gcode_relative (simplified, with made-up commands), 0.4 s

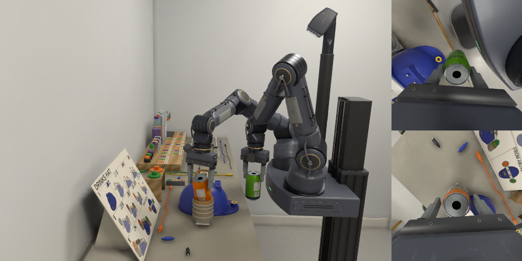R 478 237 179, 4 8 -100, 86 -50 -1, 80. L 255 80 152, 0 0 -100, -87 50 0, 64. Base. Camera 443 1437 648, 4 -98 -22, -100 -5 2

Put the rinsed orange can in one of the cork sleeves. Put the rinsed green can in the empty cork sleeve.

T1 G91 G1 X-1.6 Y-4.2 Z5.4 A1.1 B-0.7 C0.0 S76.6
T2 G91 G1 X0.0 Y0.0 Z0.0 A0.0 B0.0 C0.0 S62.8
